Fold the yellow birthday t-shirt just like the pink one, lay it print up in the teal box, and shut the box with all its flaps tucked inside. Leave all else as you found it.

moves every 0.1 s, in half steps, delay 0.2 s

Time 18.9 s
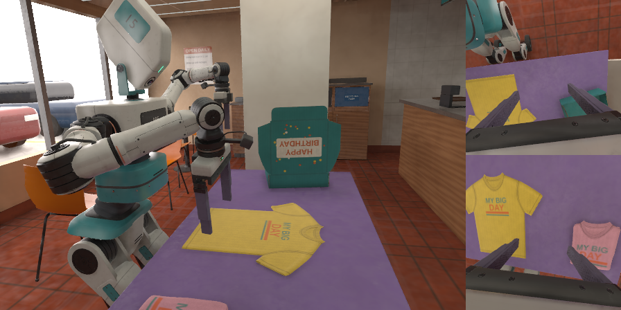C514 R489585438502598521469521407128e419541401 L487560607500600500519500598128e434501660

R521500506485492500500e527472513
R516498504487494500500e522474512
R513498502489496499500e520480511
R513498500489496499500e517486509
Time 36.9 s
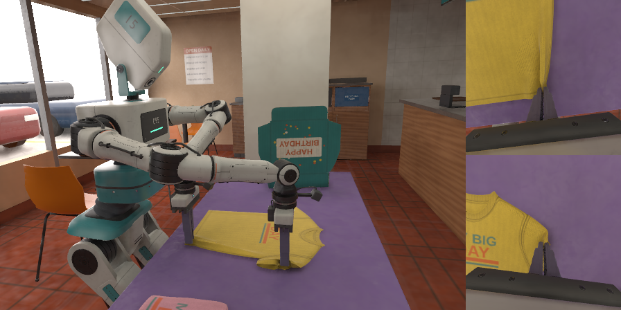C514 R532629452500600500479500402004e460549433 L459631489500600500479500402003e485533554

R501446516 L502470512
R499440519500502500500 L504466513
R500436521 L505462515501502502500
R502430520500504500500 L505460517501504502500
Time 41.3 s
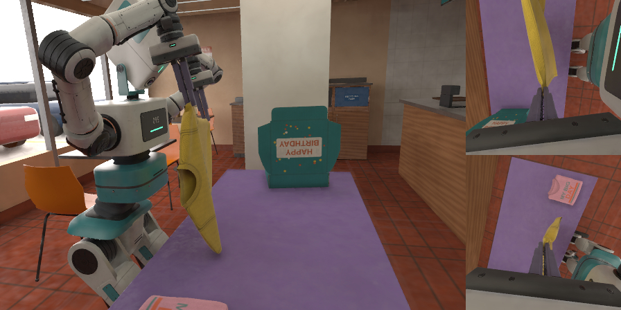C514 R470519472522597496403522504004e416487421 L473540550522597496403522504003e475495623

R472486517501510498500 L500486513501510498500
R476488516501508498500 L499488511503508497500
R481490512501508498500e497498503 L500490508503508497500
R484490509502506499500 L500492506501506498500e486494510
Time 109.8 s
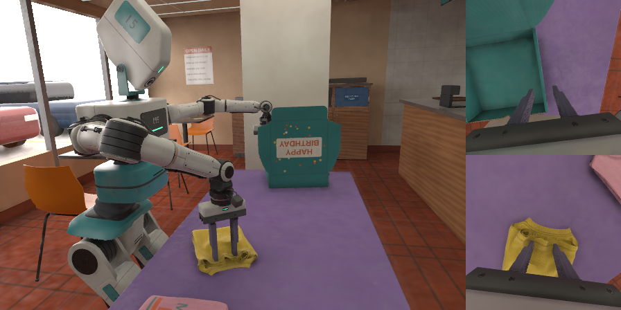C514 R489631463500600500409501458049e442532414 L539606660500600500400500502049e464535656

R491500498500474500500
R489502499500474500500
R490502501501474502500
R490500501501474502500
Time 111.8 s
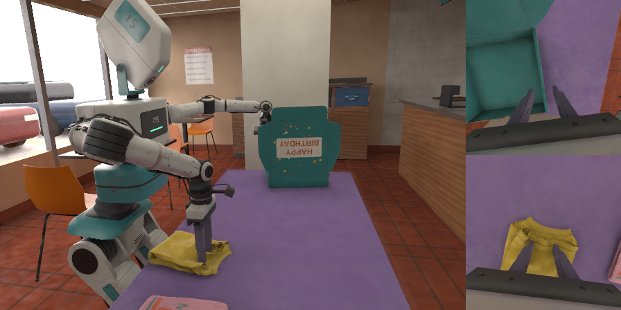C514 R474631465500600500478500402049e436531409 L539606660500600500400500502049e464535656

hold
hold
R496502501500498500500 L500512500500500500497
R492502502500494500500 L502524499500500500494
R490502501500492500500 L502526499
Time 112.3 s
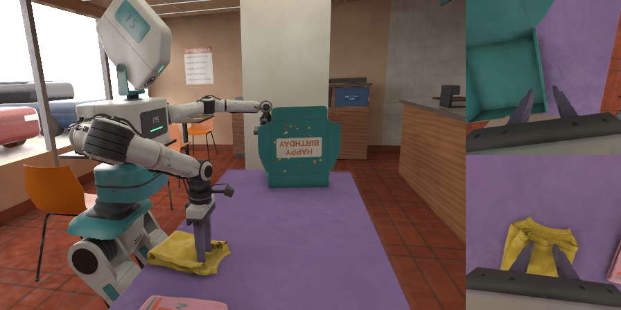C514 R474631466500600500479500402049e436531410 L539606660500600500400500502049e464535656

R488502502500492500500 L501526498500500500491
R489502503500492500500 L499526498
R487502504501492502500 L502526499
R485502505501494502500 L502524499
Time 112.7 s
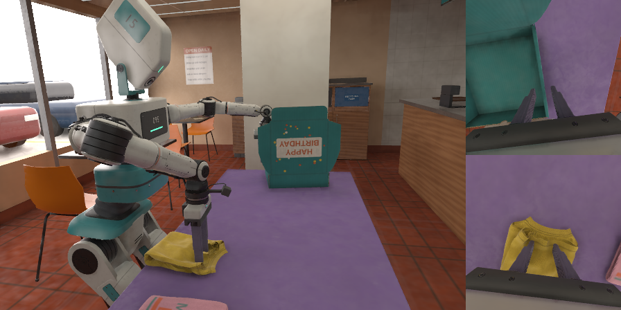C514 R471631466500600500485500401049e435531409 L539612660500600500400500503040e465536655

R485502505500496500500 L500524500500500500496
R482502503500496500500 L500524500
R480500504500496500500 L500524500
R480500504500496500500 L500524500
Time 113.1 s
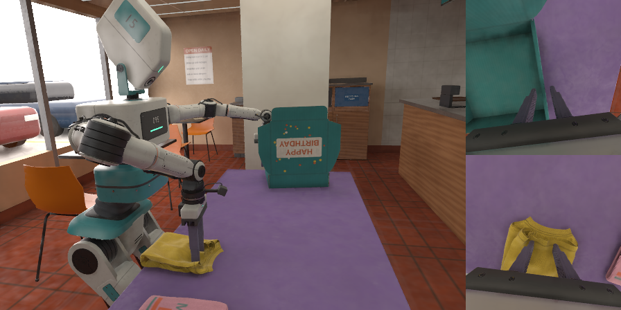C514 R468631467500600500489500401049e435531409 L539618660499600500400499502036e466538655

R480502504500496500500 L500522500499500498496
R477502507 L500522500
R475502508501496502500 L500522500
R475502506 L500522500
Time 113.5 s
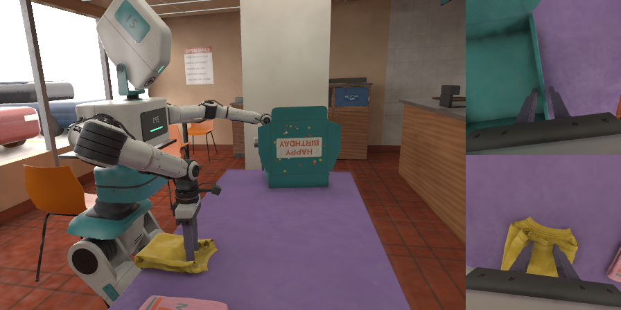C514 R464631468501600500492500400049e433531408 L539623660500600500400500502032e466540654

R476502505500496500500 L500522500
R484502503 L500512500
L500504500500500500497
hold
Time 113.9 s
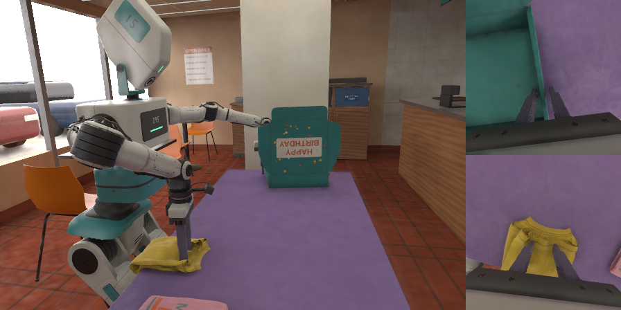C514 R459631469500600500495500400049e432532407 L539628660500600500400500502032e467542654

hold
hold
hold
hold
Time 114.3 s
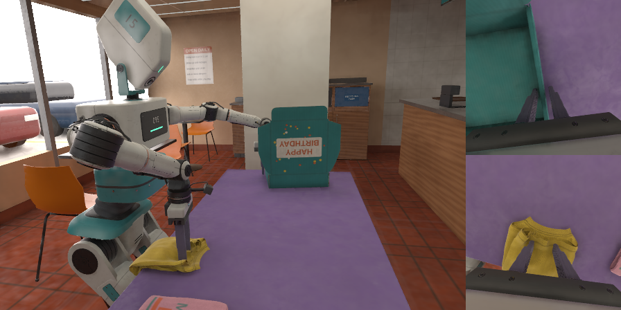C514 R458631469500600500495500400049e431532407 L539628660500600500400500502029e467542654

hold
R500482500500502500503 L500500500500500500497
R500464500500504500506 L500500500500500500493
R502460499500504500500
R502462499500506500510 L500500500500500500496
R502462499500516500500
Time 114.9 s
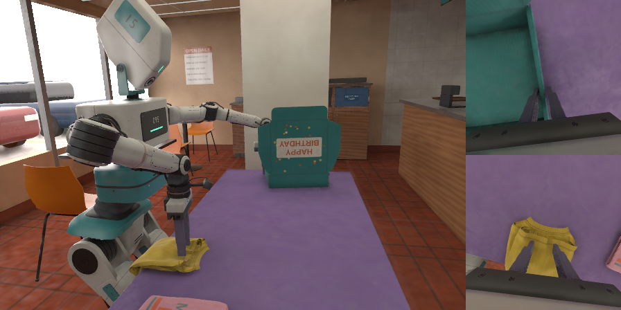C514 R458626469500600500493500400049e430530406 L539628660500600500400500503022e467542654

R500464500500524500504 L500500500500500500496
R499468496498526501500
R500470492500528500504
R497470490501528502500
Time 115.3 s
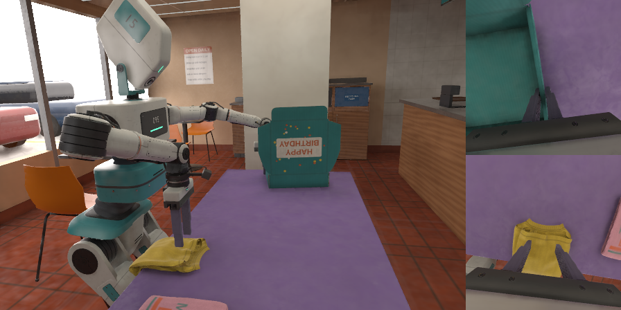C514 R458618469500600500480500402063e427527405 L539628660500600500400500502014e467542654

R497470490501528502504 L500498500502500499486
R498472488500528500500 L500500500
R498474486500526500504
R498476486500526500500
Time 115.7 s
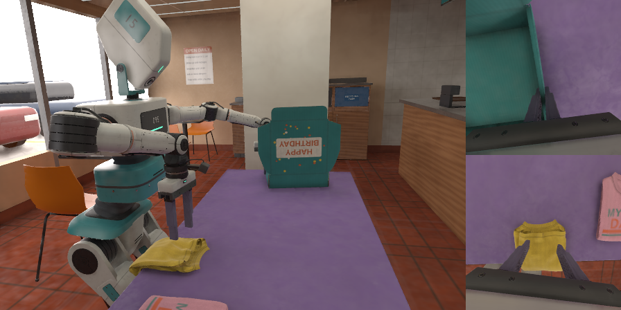C514 R458611467500600500459500409071e422525404 L539628660500600500400500503009e467542654

R498480486498526501500 L500500500501500502500
R497488490498516501500
hold
hold
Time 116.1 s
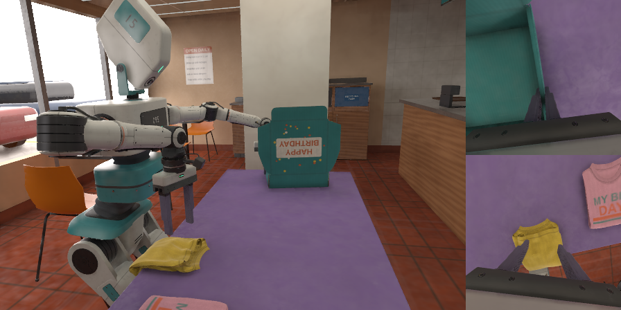C514 R457606464500600500441500419075e417525402 L539628660500600500400500503009e467542654

hold
L495500489
L491500478
L489500472
L487500471
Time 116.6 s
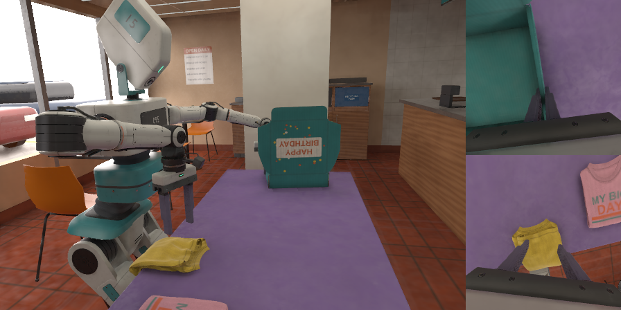C514 R457606464500600500441500419075e417525402 L539628659500600500400500502009e466542654

L484500469500500500500
L486500469
L492500480
hold
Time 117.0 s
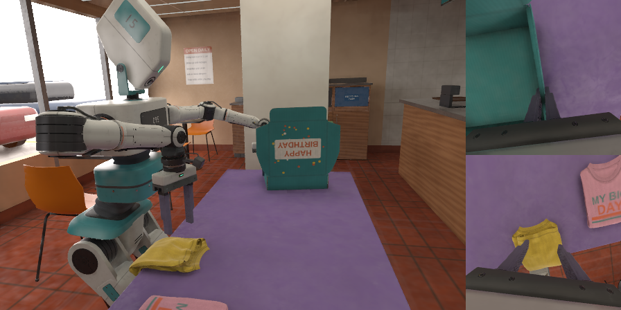C514 R457606464500600500441500419075e417525402 L536628652500600500400500502009e463541656

hold
L493500483501498502500
L485500465501494502500
L483500459500492500500
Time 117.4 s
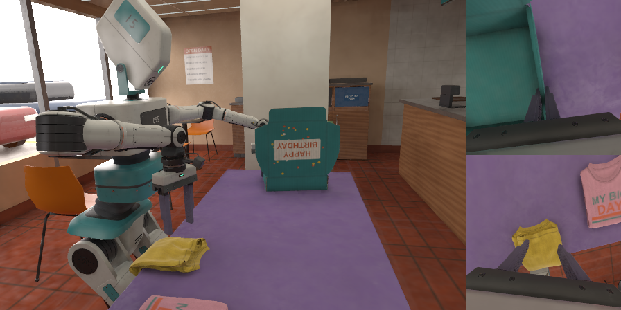C514 R457606464500600500441500419075e417525402 L535628650500600500400500502009e463541657

L482502460500492500500
L480502456500490500500
L480500456501488502500
L482500453501486502500
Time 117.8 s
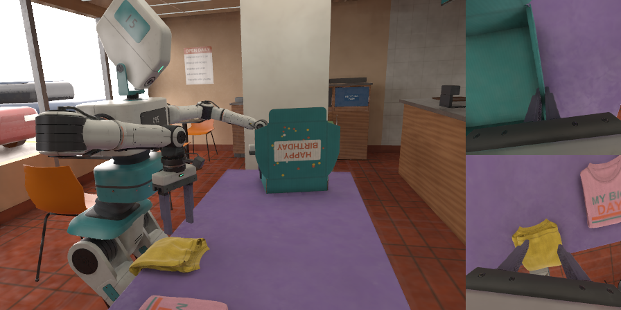C514 R457606464500600500441500419075e417525402 L532628641501600500400500495009e461540658

L481500449500486500500e504494499
L481502449500486500500e504494499
L481502449500482500500e509498495
L482500449501480502500e509498495
